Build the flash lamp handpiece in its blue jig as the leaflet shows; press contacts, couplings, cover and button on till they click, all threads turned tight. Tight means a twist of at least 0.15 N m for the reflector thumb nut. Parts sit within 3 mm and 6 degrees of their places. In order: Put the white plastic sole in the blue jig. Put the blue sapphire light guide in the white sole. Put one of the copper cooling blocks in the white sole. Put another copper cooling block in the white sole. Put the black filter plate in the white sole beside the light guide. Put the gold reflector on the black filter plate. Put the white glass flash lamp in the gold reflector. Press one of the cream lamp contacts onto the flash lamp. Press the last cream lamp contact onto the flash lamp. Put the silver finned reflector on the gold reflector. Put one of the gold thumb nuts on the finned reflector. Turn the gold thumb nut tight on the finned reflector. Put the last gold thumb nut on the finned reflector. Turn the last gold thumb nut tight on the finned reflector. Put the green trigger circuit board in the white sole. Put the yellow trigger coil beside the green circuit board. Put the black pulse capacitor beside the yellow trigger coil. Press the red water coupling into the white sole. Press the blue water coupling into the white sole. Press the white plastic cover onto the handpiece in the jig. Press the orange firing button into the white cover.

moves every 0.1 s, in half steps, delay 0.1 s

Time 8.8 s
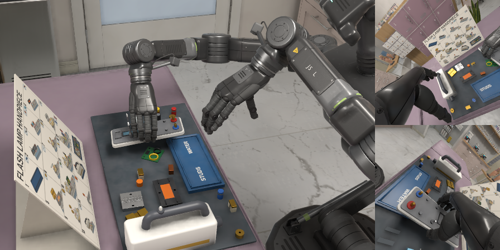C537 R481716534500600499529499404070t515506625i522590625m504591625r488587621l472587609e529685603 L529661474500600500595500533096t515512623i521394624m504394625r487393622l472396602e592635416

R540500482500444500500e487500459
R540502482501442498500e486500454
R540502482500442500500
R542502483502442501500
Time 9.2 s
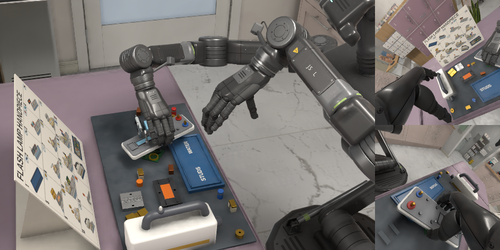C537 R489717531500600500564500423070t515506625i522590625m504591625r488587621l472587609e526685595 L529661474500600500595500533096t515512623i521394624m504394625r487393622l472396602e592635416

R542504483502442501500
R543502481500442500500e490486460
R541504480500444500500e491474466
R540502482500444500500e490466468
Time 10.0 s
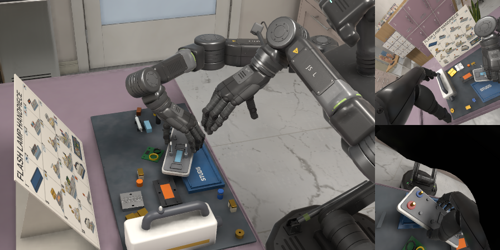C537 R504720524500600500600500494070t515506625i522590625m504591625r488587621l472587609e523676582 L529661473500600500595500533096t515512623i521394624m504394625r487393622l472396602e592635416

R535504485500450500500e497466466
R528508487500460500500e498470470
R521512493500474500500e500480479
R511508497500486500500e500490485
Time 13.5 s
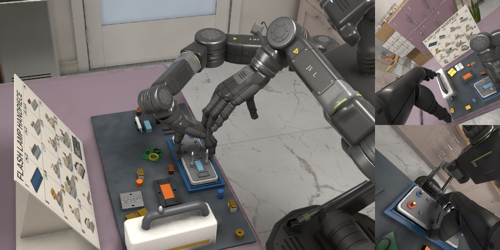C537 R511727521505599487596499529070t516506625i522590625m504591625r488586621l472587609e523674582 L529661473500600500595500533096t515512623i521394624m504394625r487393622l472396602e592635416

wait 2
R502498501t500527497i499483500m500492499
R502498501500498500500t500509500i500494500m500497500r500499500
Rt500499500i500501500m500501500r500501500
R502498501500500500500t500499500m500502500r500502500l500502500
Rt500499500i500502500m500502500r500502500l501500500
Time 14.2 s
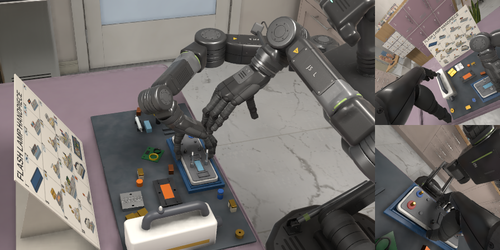C537 R511727521505599487595499530073t516503625i522591625m504592625r488587621l472587609e523674582 L529661473500600500595500533096t515512623i521394624m504394625r487393622l472396602e592635416

Rt500499500i500502500m500503500r500503500l500502500
R504496501t500494500i500506500m500506500r500507500l500507498
R501492502502502501500t500487499i500511500m500510500r500512500l499512495
R493470510501512502500t500486498m500511500r500513500l500510496
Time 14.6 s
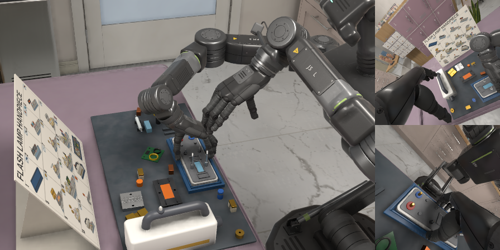C537 R511727521505599487595499530078t516501625i522595625m504595625r488590622l472591609e523674582 L529661473500600500595500533096t515512623i521394624m504394625r487393622l472396602e592635416

R483448522501526504500i500507499
R467442545500550508500r500507500l499507496
R454456560499568512500l500505497e518476584
R449480565497572512500e523486587
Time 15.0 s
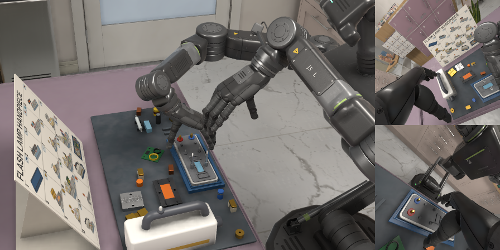C537 R506718527498599487600503506096t515488623i522606624m504606625r488605622l472602603e525669593 L529661473500600500595500533096t515512623i521394624m504394625r487393622l472396602e592635416

R455498556495564511500l500501500
R465514544493550509500
R477516531494536507500l499500500
R487510517497520503500
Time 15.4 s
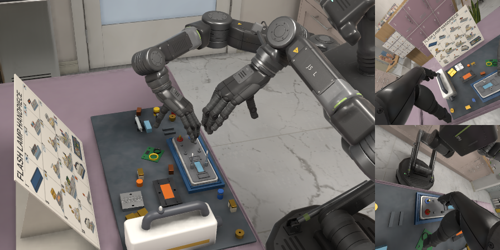C537 R497718537487598487594509468096t516487623i522606624m504606625r488607622l472604602e529669605 L529661474500600500595500533096t515512623i521394624m504394625r487393622l472396602e592635416

Rl500501500
hold
hold
hold
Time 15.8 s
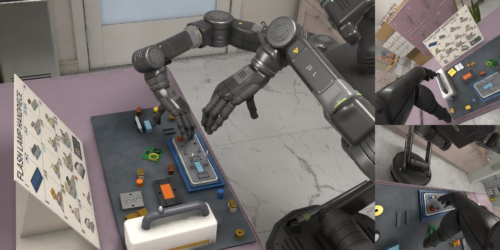C537 R495719539484598487591509460096t516487623i522606624m504606625r488607622l472603603e530670608 L529661474500600500595500533096t515512623i521394624m504394625r487393622l472396602e592635416

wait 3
Ri499500500m500499500
Ri497500500m500481499r500490501l500499501
Ri496500500m500455486r500458494l502477506
Ri495499500m501444462r502436467l506447496
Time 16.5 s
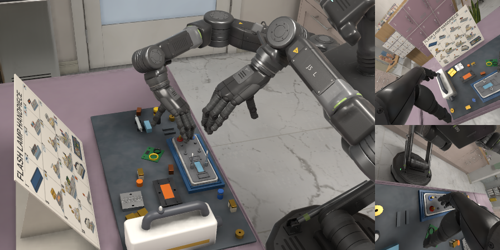C537 R495719539484598487591509460093t516487623i519606624m504585623r487591623l472598606e530670608 L529661474500600500595500533096t515512623i521394624m504394625r487393622l472396602e592635416

Rm502459456r502448447l507439468
Ri498500500m502482468r502477454l504461452
Rm501496487r501497476
Rm500498493
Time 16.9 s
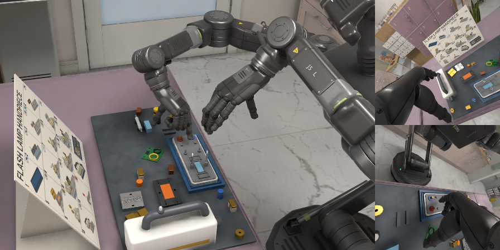C537 R495719539484598487591509460072t516487623i516605624m506544579r490540569l478538564e530670608 L529661474500600500595500533096t515512623i521394624m504394625r487393622l472396602e592635416

Rm500500495r500500498
Rr500500498l501500498
R498490506499506502500t499511502i499495502
R489478518497520503500t499517502i499490502l501501499
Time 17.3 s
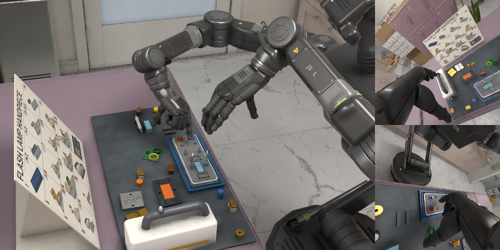C537 R495719539484598487591510459070t516489623i515604624m506544575r490540566l479538560e530670608 L529661474500600500595500533096t515512623i521394624m504394625r487393622l472396602e592635416

R474470532492538506500i500489501
R461474549487556509500t500505500i500488500e533494561
R452486561484568512500t500503500i500497500e546500575
R449504565480572513500i500496500e551512577
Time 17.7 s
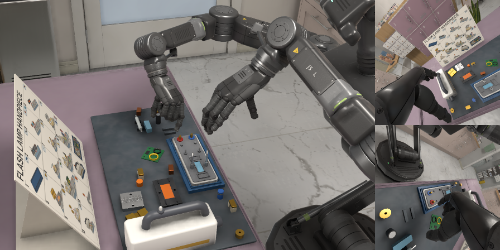C537 R487715548474596487570510429049t515503625i515590625m506544574r490540566l479539560e537669620 L529661474500600500595500533096t515512623i521394624m504394625r487393622l472396602e592635416

R454522560478566513500t500509500i500494500m500500499r500500499l500500499e552520568
R458536555478558511500t500501500i500500499m500499500r500500499l500499500
R470540541483544508500t500504500i500496500m500499500
R481540524490528506500t500497500i500502500m500500501r500500501
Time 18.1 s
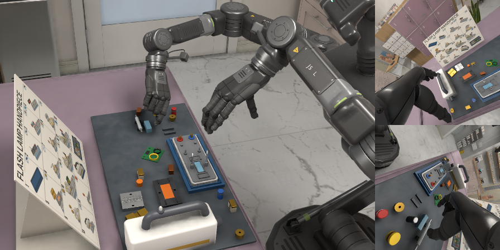C537 R478721559462592487536502407043t515507625i515588625m506543574r490540565l479539560e546673632 L529661474500600500595500533096t515512623i521394624m504394625r487393622l472396602e592635416

R493532510495514505500
R499518504m500501500l500501500
hold
hold
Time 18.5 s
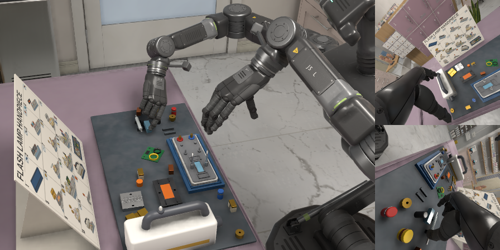C537 R477726561460591487530500405046t515506625i515589625m506544574r490540566l478539560e548675634 L529661474500600500595500533096t515512623i521394624m504394625r487393622l472396602e592635416

hold
hold
R501496498
R501496496
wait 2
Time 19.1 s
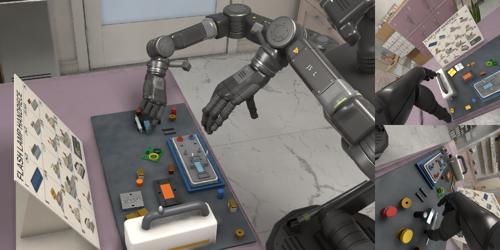C537 R476725560460591487530500405046t515506625i515589625m506544574r490540566l478539560e548675634 L529661474500600500595500533096t515512623i521394624m504394625r487393622l472396602e592635416

hold
R502506499t500503500i500495500
R502516499500502500500
R504524499t500503500i500495500
R504522499t500503500i500495500
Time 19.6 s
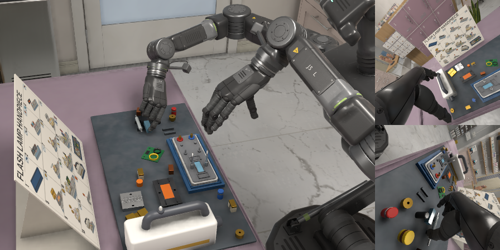C537 R477729560460591488529500404041t515508625i515584625m506544574r490540566l478539560e548676633 L529661474500600500595500533096t515512623i521394624m504394625r487393622l472396602e592635416

R502514499t500503500i500495500
Ri500495500
Rt500503500i500495500
Rt500503500i500495500
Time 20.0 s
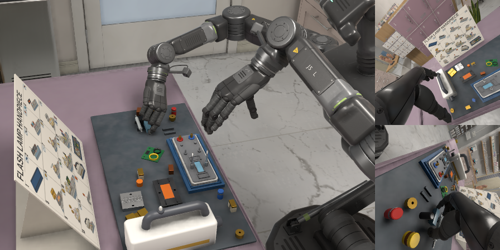C537 R477731560460591488529500404035t515511625i515579625m506544574r490540566l478539560e548677633 L529661474500600500595500533096t515512623i521394624m504394625r487393622l472396602e592635416

Rt500504500i500495500
Rt500504500i500495500
Rt500504500i500495500
Rt500505500i500495500
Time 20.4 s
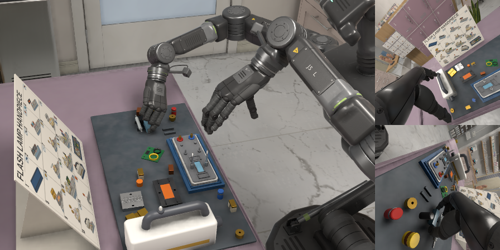C537 R477731560460591488529500404028t515515625i515573626m506544574r490540566l478539560e548677633 L529661474500600500595500533096t515512623i521394624m504394625r487393622l472396602e592635416

Rt500505500i500499500
R502490501t500505499i500494499m500500499r500500499
R502462501t501510498i501489497m500500497r500500497l500500498
R502426499t501514497i502483496l501500497
R506392493i502485497m500500497r500500497e500466500
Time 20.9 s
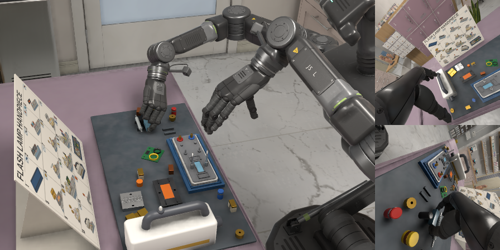C537 R477729560460591488529500404026t515517624i515572625m506544573r490540565l478539559e548676634 L529661474500600500595500533096t515512623i521394624m504394625r487393622l472396602e592635416

R513378483t501515498i502485497m500500497r500500497l501501497e493462494
R530398459m500500497r500500497e492468492
R549432435m500500497r500500497l500500498e491478489
R568464411m500500497r500500497l500500498e491482489
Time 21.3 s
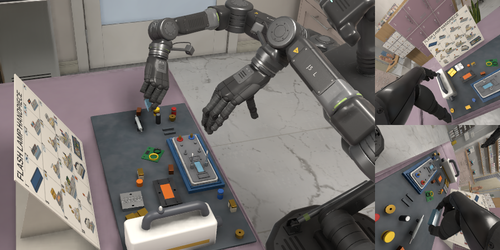C537 R480707555460591488529500404025t515517624i515570625m506544569r490540561l479540555e547669633 L529661474500600500595500533096t515512623i521394624m504394625r487393622l472396602e592635416

R578482397
R582496390m500500497r500501497l500501498
R582498390
R584498391m500500497l500501498e465480455
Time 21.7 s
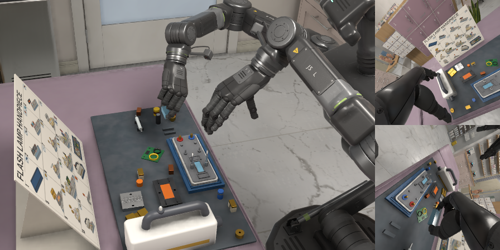C537 R495703535460591488529500404025t515517624i515571625m506544565r490541558l478541553e543666628 L529661474500600500595500533096t515512623i521394624m504394625r487393622l472396602e592635416

R584500391e460474443
R578508397m500501498r500501499e459476439
R568526411
R548550439
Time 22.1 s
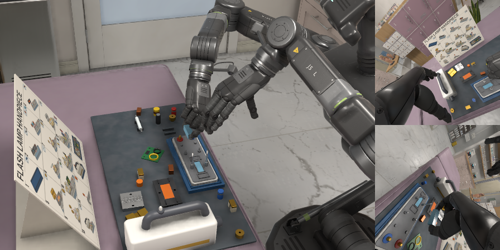C537 R511705514460591488529501404026t515517624i515571625m506545563r490541557l478541551e535662617 L529661474500600500595500533096t515512623i521394624m504394625r487393622l472396602e592635416

R528566468r499501499
R511568491
R504556499
R502534501
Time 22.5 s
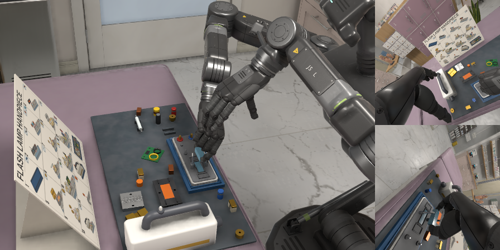C537 R516718508460591488529500404026t515517624i515571625m506545562r490542556l478541551e533667613 L529661474500600500595500533096t515512623i521394624m504394625r487393622l472396602e592635416

hold
hold
hold
hold
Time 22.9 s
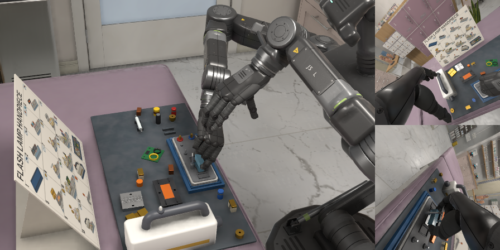C537 R516721508460591488529500404026t515517624i515571625m506545562r490542556l478541551e532668613 L529661474500600500595500533096t515512623i521394624m504394625r487393622l472396602e592635416

hold
R499498502500502500500
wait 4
R501498496
R502500492
R502504494e496496491
